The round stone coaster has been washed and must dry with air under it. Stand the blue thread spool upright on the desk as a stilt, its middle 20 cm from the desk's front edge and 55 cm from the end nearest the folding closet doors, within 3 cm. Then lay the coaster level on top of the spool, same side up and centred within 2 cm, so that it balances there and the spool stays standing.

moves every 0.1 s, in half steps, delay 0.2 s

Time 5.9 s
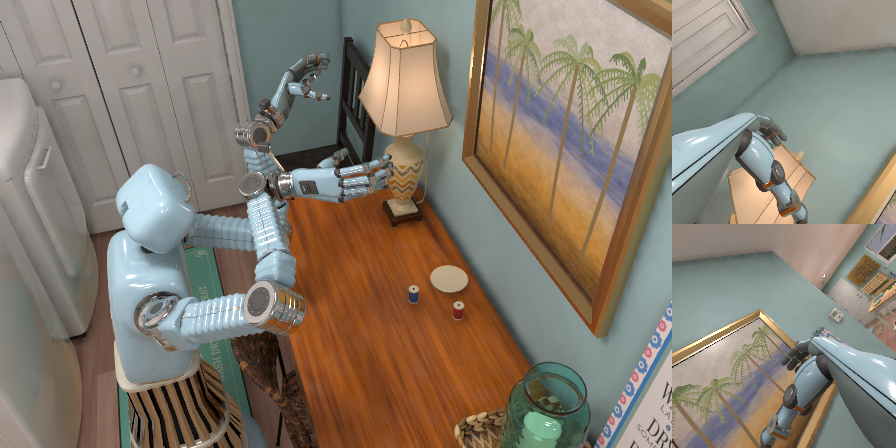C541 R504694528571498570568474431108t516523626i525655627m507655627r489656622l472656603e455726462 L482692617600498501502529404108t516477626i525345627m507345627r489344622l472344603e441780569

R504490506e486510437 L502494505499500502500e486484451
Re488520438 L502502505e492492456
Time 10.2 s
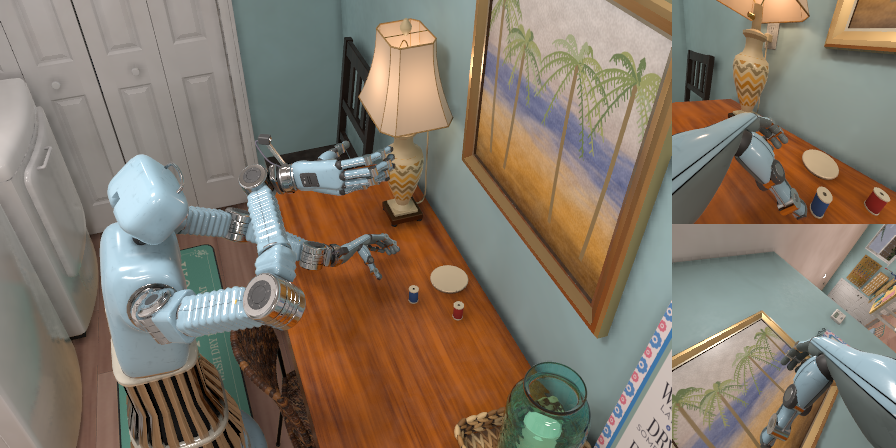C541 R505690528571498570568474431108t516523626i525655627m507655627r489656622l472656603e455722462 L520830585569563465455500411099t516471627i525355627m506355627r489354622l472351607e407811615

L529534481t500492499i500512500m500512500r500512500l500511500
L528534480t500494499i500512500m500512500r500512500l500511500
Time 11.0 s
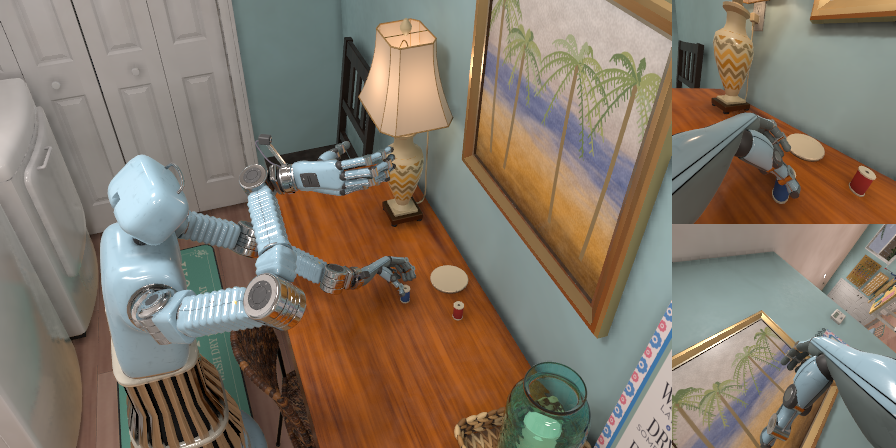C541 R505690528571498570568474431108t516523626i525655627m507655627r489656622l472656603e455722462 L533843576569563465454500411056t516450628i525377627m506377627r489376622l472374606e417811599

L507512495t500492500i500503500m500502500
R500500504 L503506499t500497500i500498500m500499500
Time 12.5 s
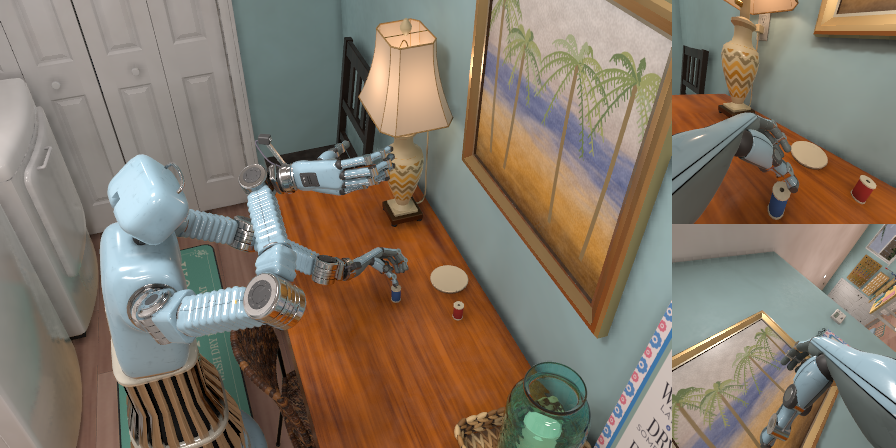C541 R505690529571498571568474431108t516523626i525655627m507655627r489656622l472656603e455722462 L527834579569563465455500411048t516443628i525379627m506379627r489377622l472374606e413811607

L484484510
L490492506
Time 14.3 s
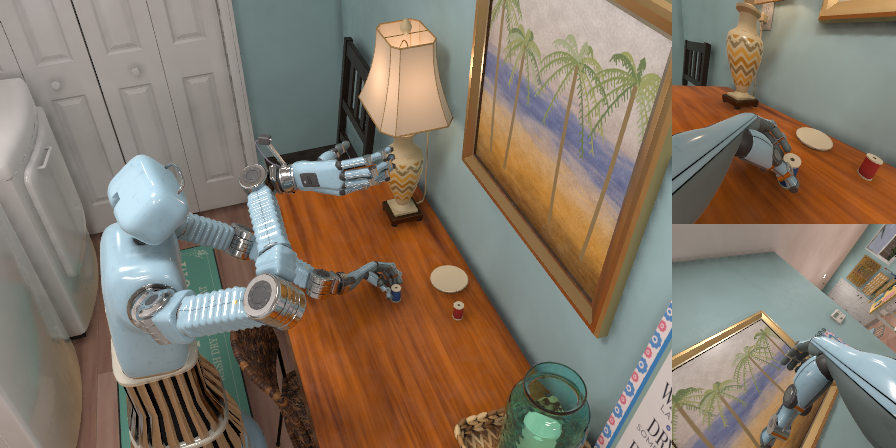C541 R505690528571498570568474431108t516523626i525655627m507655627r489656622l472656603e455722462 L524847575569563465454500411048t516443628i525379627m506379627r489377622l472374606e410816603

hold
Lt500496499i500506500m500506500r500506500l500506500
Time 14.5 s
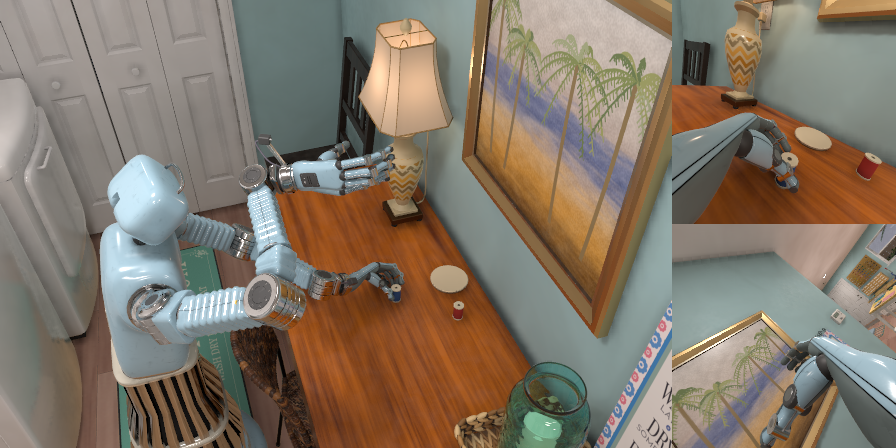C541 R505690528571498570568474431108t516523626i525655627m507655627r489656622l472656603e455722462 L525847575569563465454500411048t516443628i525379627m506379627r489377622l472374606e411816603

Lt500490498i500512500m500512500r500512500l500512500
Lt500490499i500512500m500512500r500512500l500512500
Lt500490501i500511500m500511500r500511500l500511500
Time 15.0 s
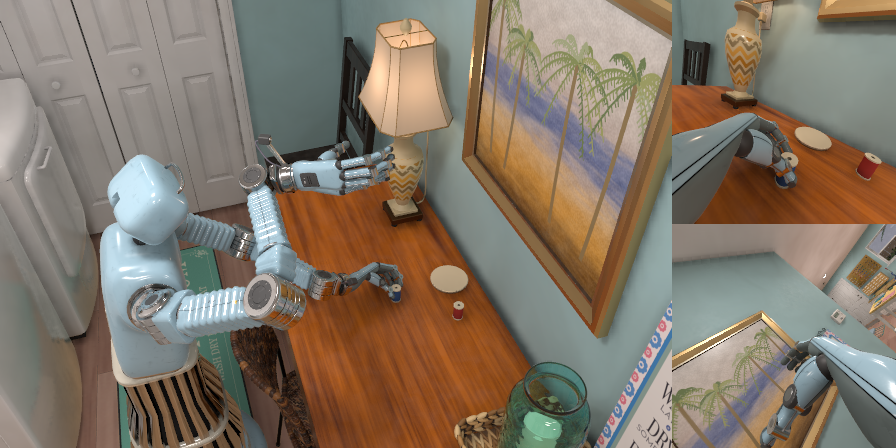C541 R505690528571498570568474431108t516523626i525655627m507655627r489656622l472656603e455722462 L525847575569563465455500411029t516435627i525389627m506389627r489388622l472386606e411816603

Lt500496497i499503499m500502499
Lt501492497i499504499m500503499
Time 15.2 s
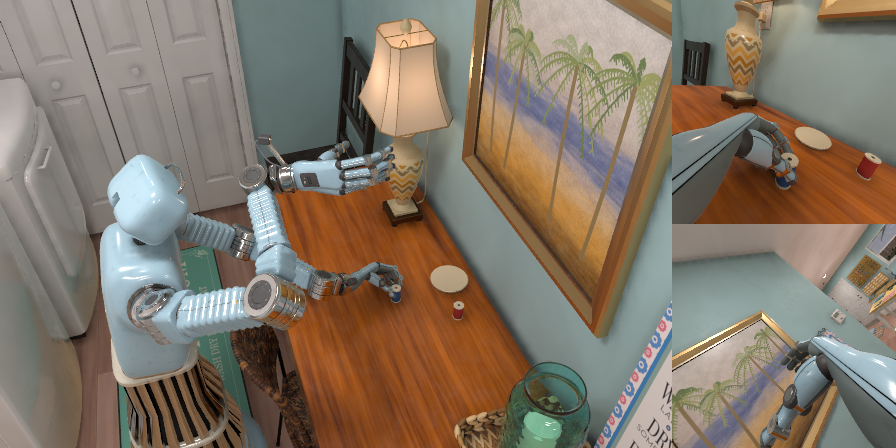C541 R505690528571498570568474431108t516523626i525655627m507655627r489656622l472656603e455722462 L525847575569563465455500411024t516433629i525393628m506392628r489393622l472391606e411816603

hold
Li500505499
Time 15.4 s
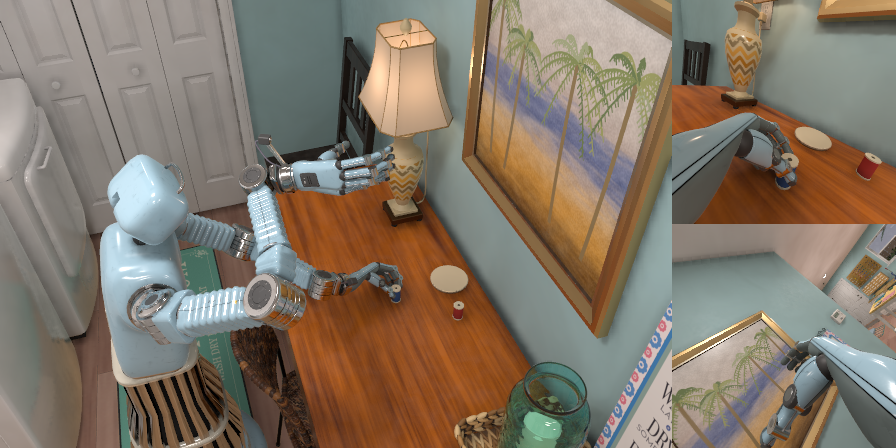C541 R505690528571498570568474431108t516523626i525655627m507655627r489656622l472656603e455722462 L525847575569563465455500411025t516434627i525393628m506392628r489397623l472394606e411816603

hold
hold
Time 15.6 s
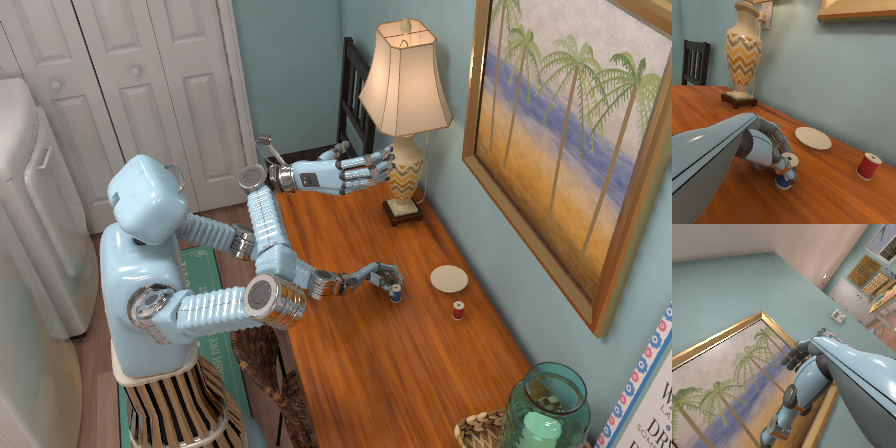C541 R505690528571498570568474431108t516523626i525655627m507655627r489656622l472656603e455722462 L525847575569563465455500411023t516431628i525392628m506391628r489398623l472394606e411816603

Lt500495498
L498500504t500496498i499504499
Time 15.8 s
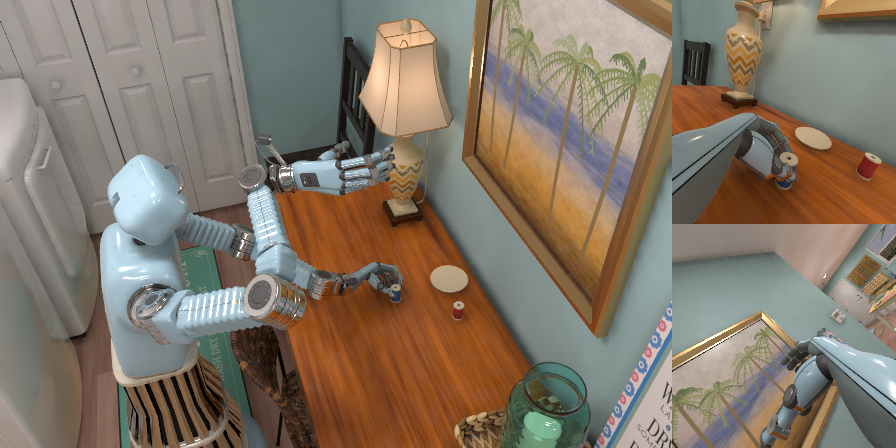C541 R505690528571498570568474431108t516523626i525655627m507655627r489656622l472656603e455722462 L524847575569563465455500411023t516431628i525392627m506391628r489398623l472395606e411816603

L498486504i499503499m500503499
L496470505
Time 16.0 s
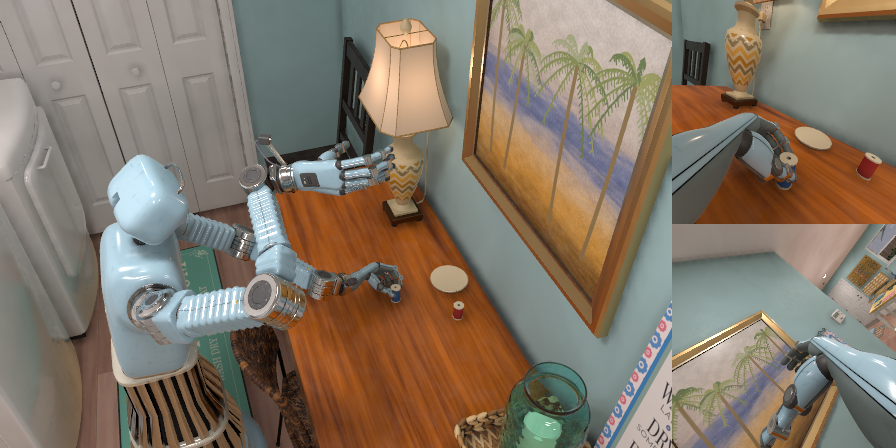C541 R505690528571498570568474431108t516523626i525655627m507655627r489656622l472656603e455722462 L525847575569563465455500411023t516431627i525393627m506391628r489398623l472395606e411816603

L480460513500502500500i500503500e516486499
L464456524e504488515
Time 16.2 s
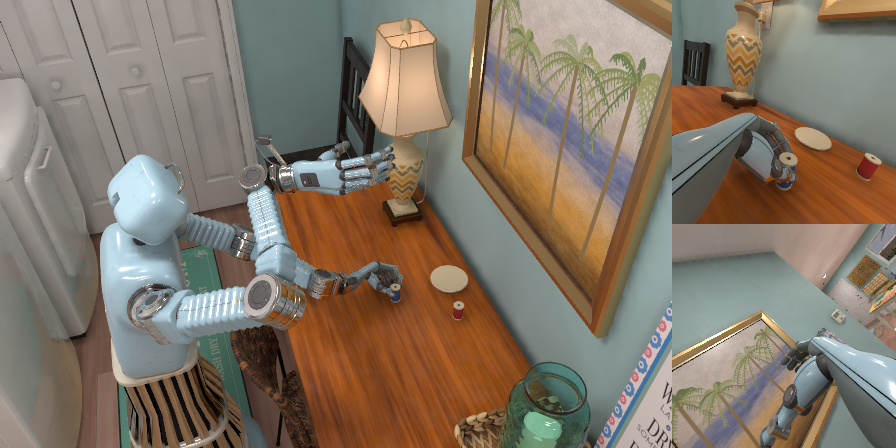C541 R505690528571498570568474431108t516523626i525655627m507655627r489656622l472656603e455722462 L525846575569563465455500411023t516432627i525393627m506392627r489398623l472395606e411816603

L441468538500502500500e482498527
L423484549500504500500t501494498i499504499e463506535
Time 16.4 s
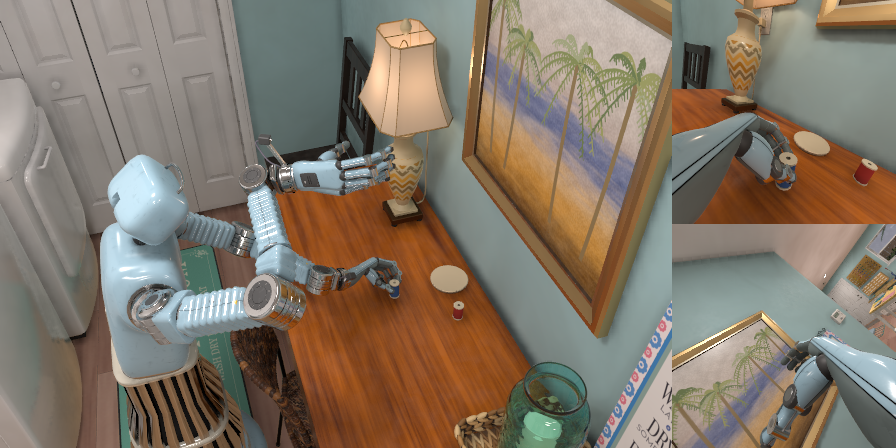C541 R505690528571497570568474431108t516523626i525655627m507655627r489656622l472656603e455722462 L523841576569563464454500411023t516432627i525393627m507392627r489398623l472395606e410815606

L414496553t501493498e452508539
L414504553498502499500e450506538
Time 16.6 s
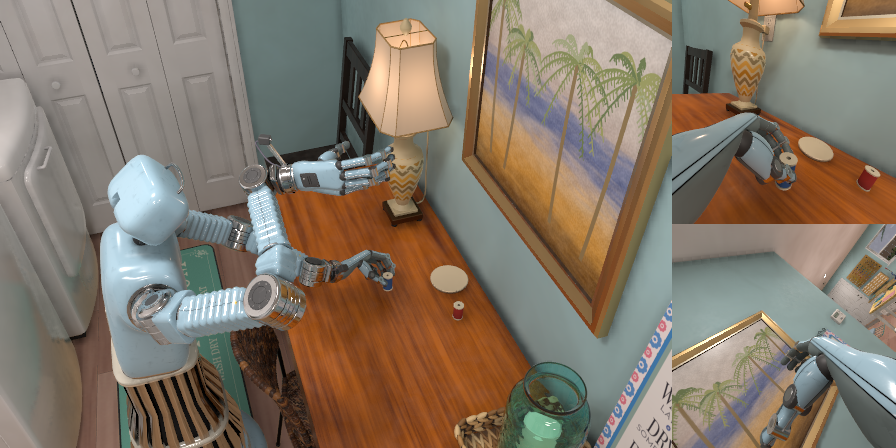C541 R505690528571497570568474431108t516523626i525655627m507655627r489656622l472656603e455722462 L519837578569563464454500411023t516432627i525393627m507392627r489398623l472395606e406814612

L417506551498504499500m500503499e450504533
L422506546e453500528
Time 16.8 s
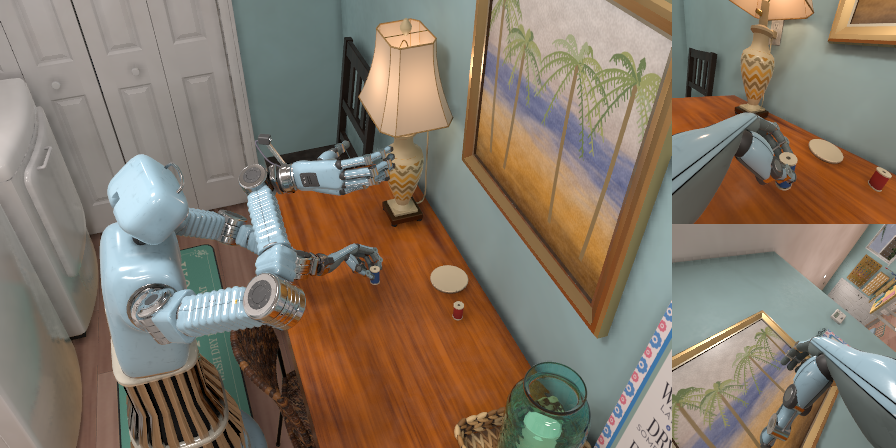C541 R505690529571498571568474431108t516523626i525655627m507655627r489656622l472656603e455722462 L507836585568563463452500412023t516432627i525393627m507392627r489398623l472395606e397815620

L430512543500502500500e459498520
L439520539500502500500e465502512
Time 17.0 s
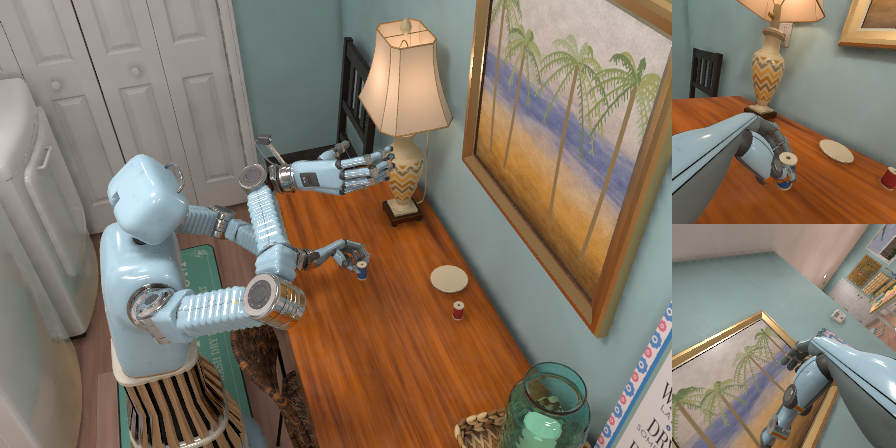C541 R505690529571498571568474431108t516523626i525655627m507655627r489656622l472656603e455722462 L498836590568563462451500413023t516431627i525393627m507392627r489398623l472395606e388815626

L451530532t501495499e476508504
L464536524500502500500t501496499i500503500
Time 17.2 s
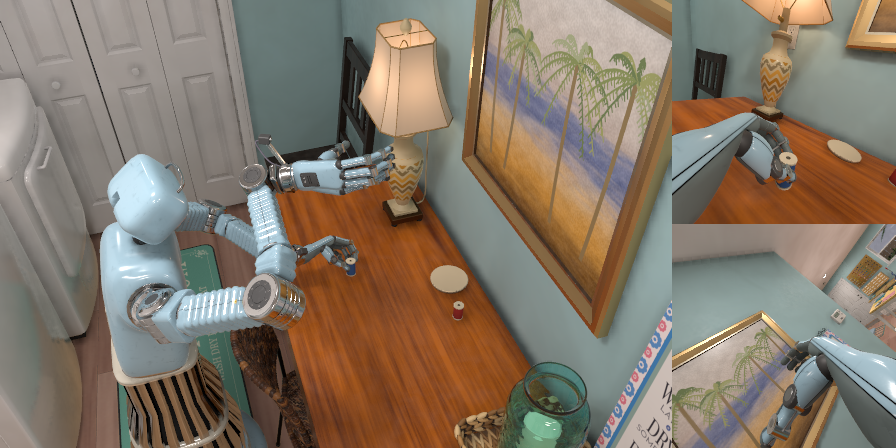C541 R505690528571497571568474431108t516523626i525655627m507655627r489656622l472656603e455722462 L490836594568563462450500413023t516431627i525393627m507392627r489398623l472395606e380813631

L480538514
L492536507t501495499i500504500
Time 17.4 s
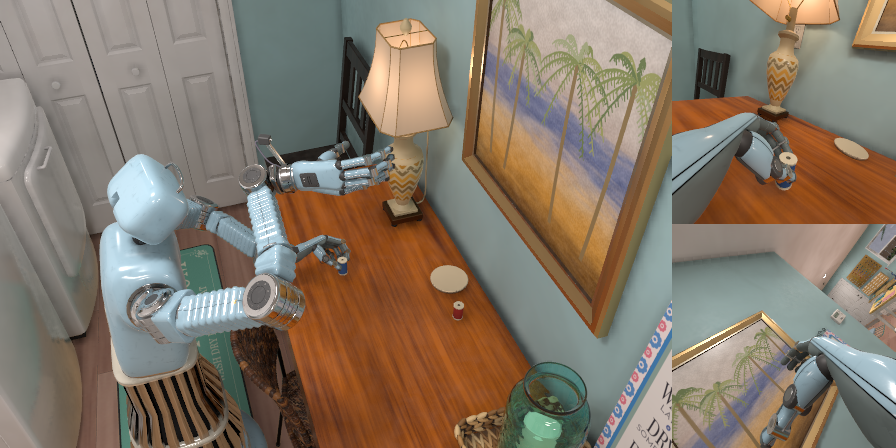C541 R505690528571498570568474431108t516523626i525655627m507655627r489656622l472656603e455722462 L484839598567563461450500414023t516432627i525393627m507392627r489398623l472395606e374812634

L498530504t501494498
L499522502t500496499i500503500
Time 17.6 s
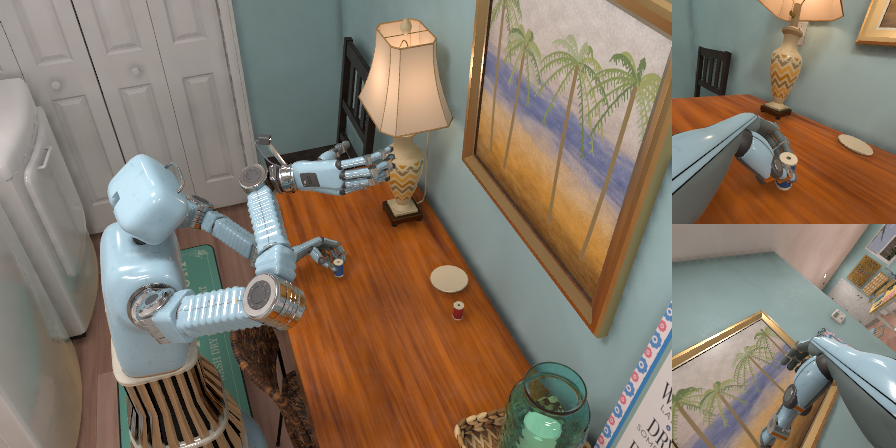C541 R505690529571498570568474431108t516523626i525655627m507655627r489656622l472656603e455722462 L482843599567563461449500414023t516432627i525393627m507392627r489398623l472395606e371812635

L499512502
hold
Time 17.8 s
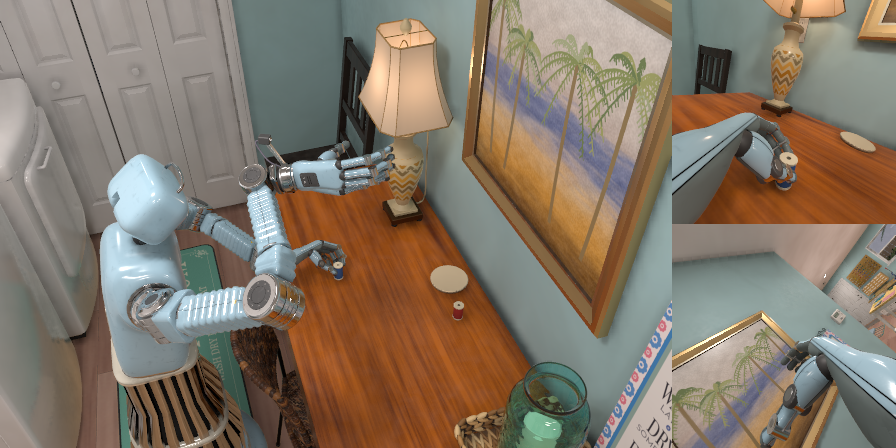C541 R505690528571498570568474431108t516523626i525655627m507655627r489656622l472656603e455722462 L482846599567563461449500414023t516432627i525393628m507392627r489398623l472395606e370814634

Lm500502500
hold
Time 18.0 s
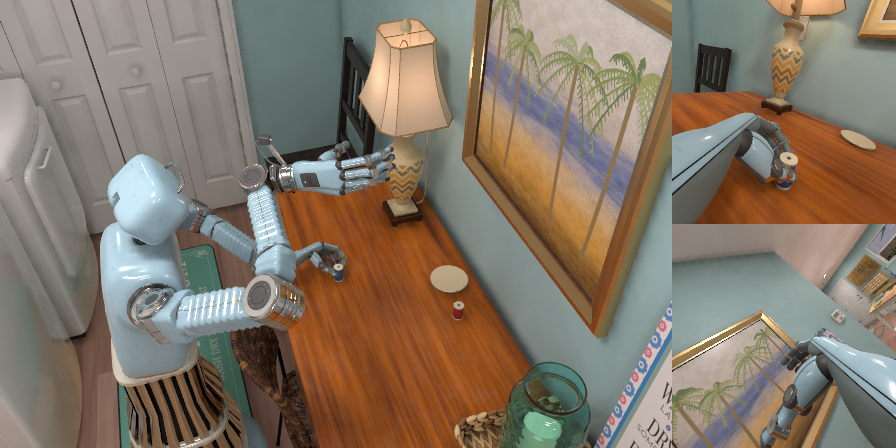C541 R505690528571498570568474431108t516523626i525655627m507655627r489656622l472656603e455722462 L482847599567563461449500414023t516432627i525393628m507392627r489398623l472395606e370814633

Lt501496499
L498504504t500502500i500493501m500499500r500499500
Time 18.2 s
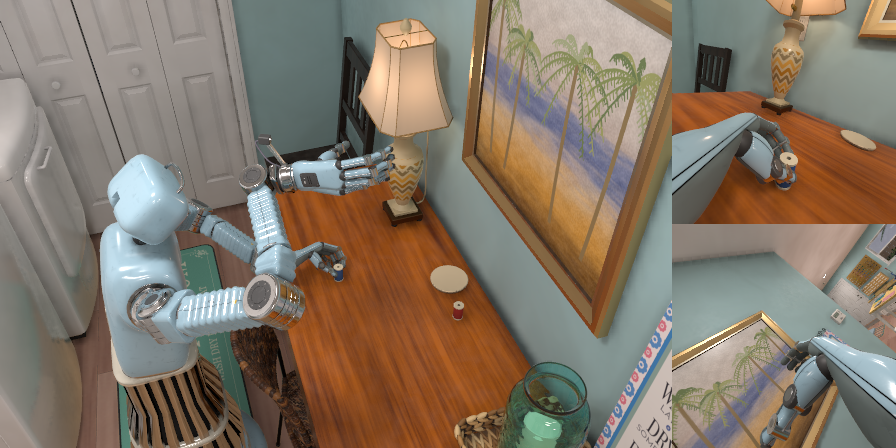C541 R505690528571498570568474431108t516523626i525655627m507655627r489656622l472656603e455722462 L482847599567563461449500414023t516432627i525393628m507392627r489398623l472395606e370814633

Lt499523501i501477502m500483501r500488502l500496502
Lt499539499i501453497m500468501r500468503l499478505
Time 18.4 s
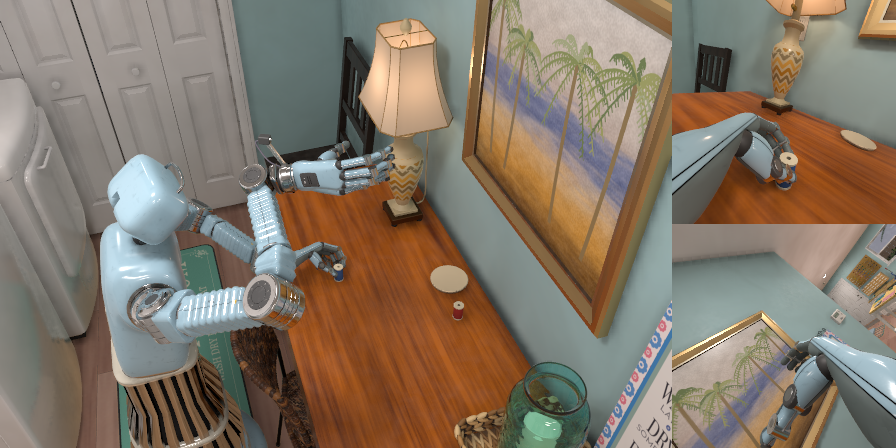C541 R505690528571498570568474431108t516523626i525655627m507655627r489656622l472656603e455722462 L482847599567563461449500414023t516432627i525393628m507392628r489398623l472395606e370814633

Lt501546494i499450490m500451493r500450497l499456498
Lt501533492i498472492m500458490r500452490l499450484
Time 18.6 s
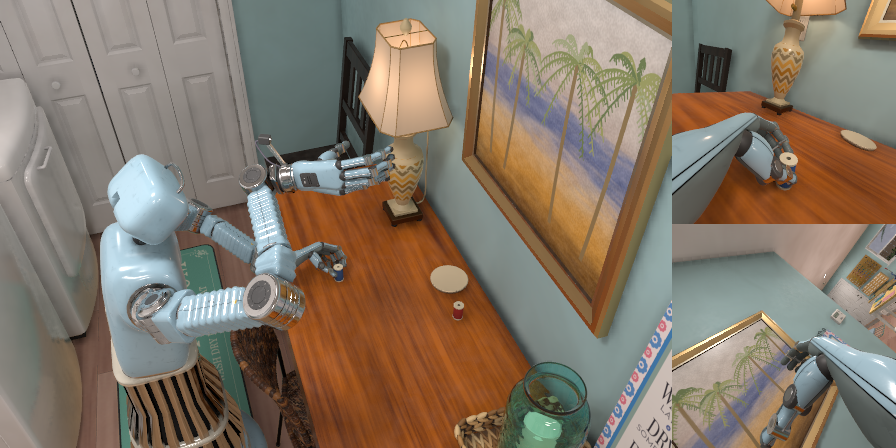C541 R505690528571498570568474431108t516523626i525655627m507655627r489656622l472656603e455722462 L482847599567563461449500414028t516434627i525388629m507390628r489397623l472394607e370814633

Li499484492r500471491l499465480
Lt500510495m500489495r500485493l501485487
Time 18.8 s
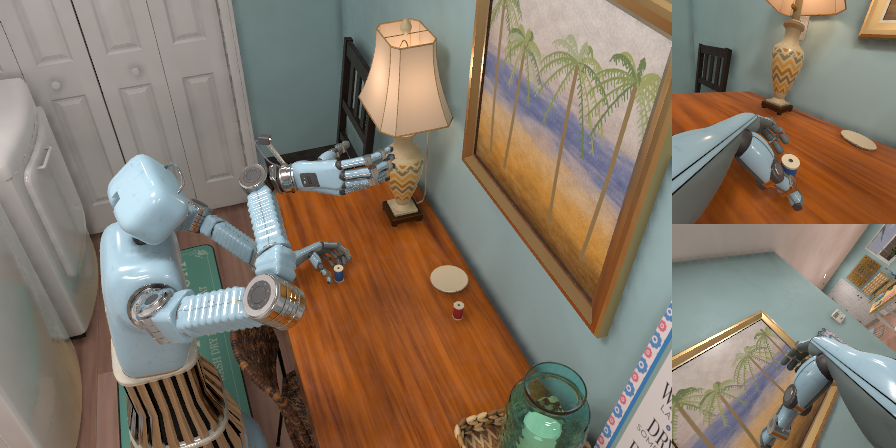C541 R505690528571498570568474431108t516523626i525655627m507655627r489656622l472656603e455722462 L482847599567563461449500414102t515470627i526346626m507357628r489364626l471368611e370814633

Lr500492495l501496495
hold
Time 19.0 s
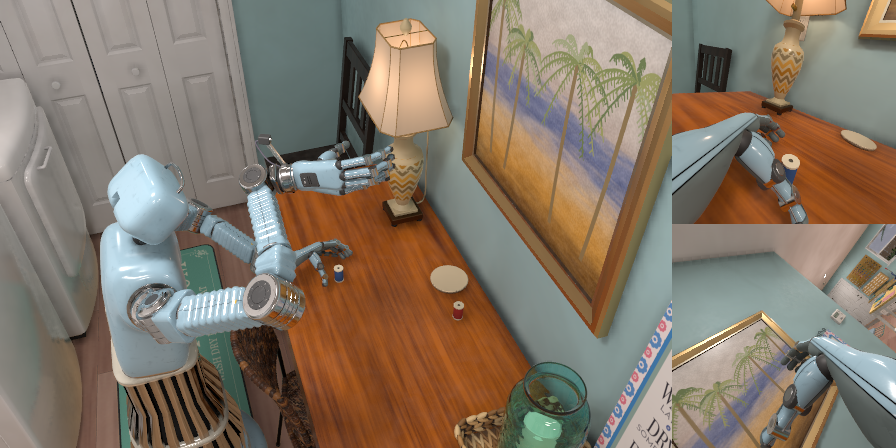C541 R505690528571498570568474431108t516523626i525655627m507655627r489656622l472656603e455722462 L482847599567563461449500414108t516484623i525337622m507336621r489340619l471342600e370814633

L498502504
L496488505r500499500
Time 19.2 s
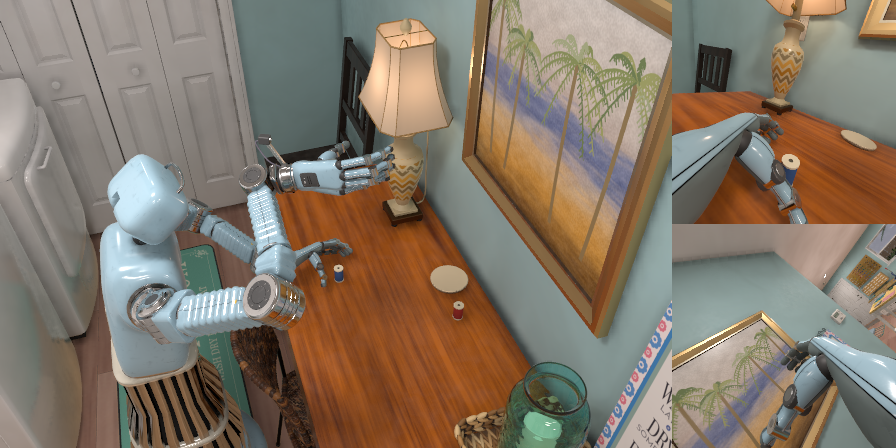C541 R505690528571498570568474431108t516523626i525655627m507655627r489656622l472656603e455722462 L482847599567563461449500414108t516490620i525331618m507330619r489332614l471334592e370814633

L491470509l501500501e529496496
L488450510504504502500e530482508
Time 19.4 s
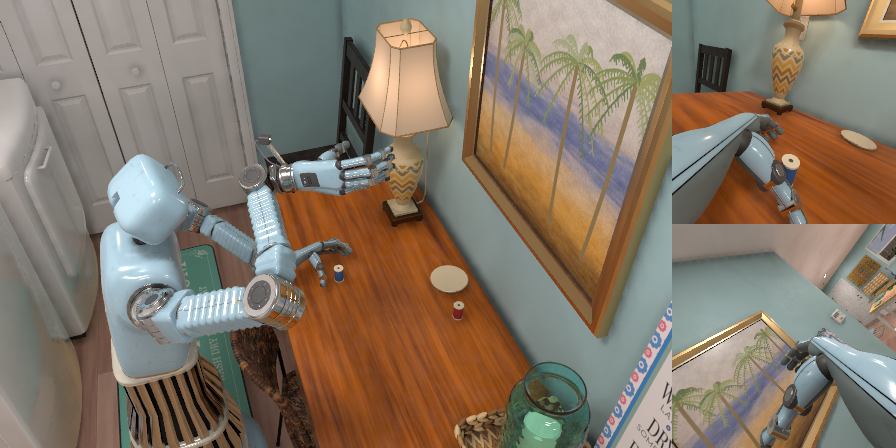C541 R505690528571498570568474431108t516523626i525655627m507655627r489656622l472656603e455722462 L482847599567563461449500414108t516491619i525330618m507330618r489330613l471333591e370814633

L490438511508508506500l501500500e533472514
L509438509513514509500l500499499e551464514
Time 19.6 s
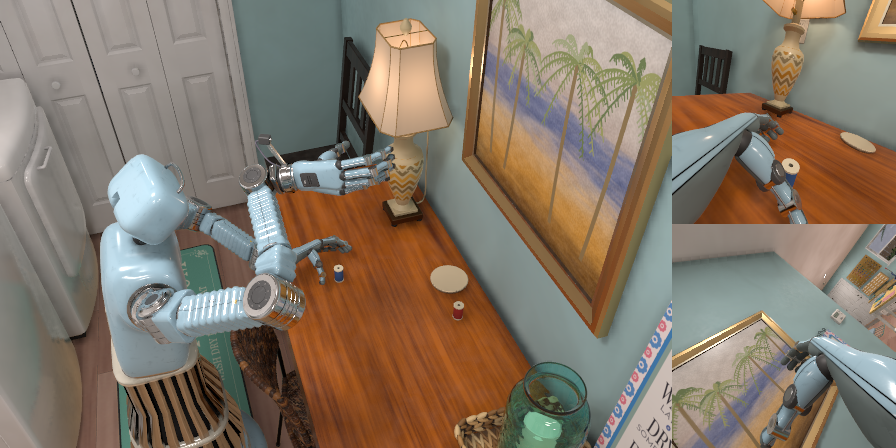C541 R505690528571498570568474431108t516523626i525655627m507655627r489656622l472656603e455722462 L481844600567563461449500414108t516491619i525330618m507330618r489329613l471333591e370812635

L534444503517522511500
L556464494521524512500
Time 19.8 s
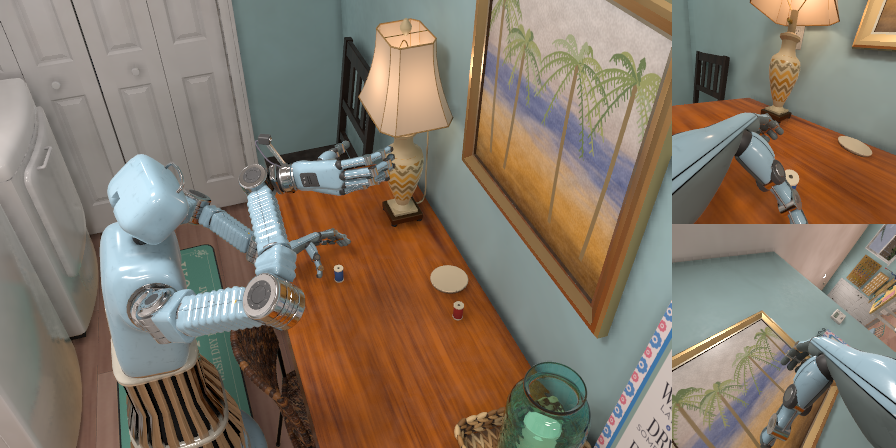C541 R505690528571497570568474431108t516523626i525655627m507655627r489656622l472656603e455722462 L480836601564566461447502415108t516491619i525330618m507330618r489329613l472334592e370807638

L570484490522524513500
L576496486521524512500
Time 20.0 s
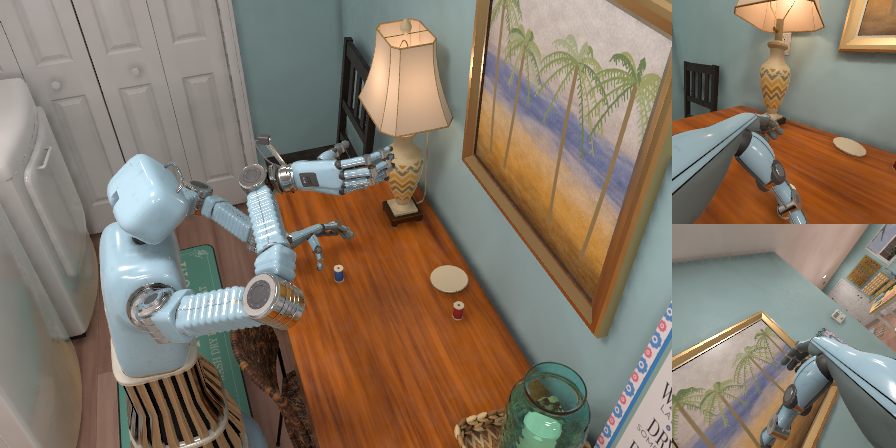C541 R505690529571497570568474431108t516523626i525655627m507655627r489656622l472656603e455722462 L483830601558571460440505420108t516491619i525330618m507330618r489329613l472332590e373801641

L577498484521522512500e604480469
L575500483521522512500e605476462
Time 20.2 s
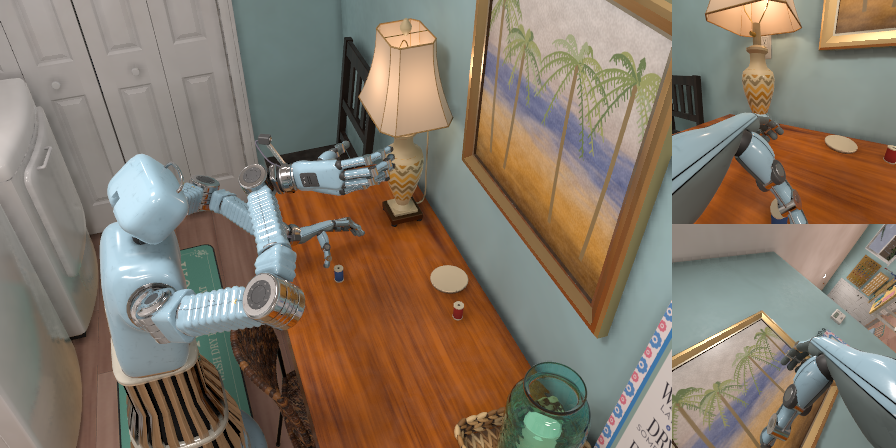C541 R505690528571498570568474431108t516523626i525655627m507655627r489656622l472656603e455722462 L491828599551577462432508427108t516491619i525330618m507330618r489329613l472333590e380798641

L575500483521522512500e601476458
L576502481522524513500e600476451
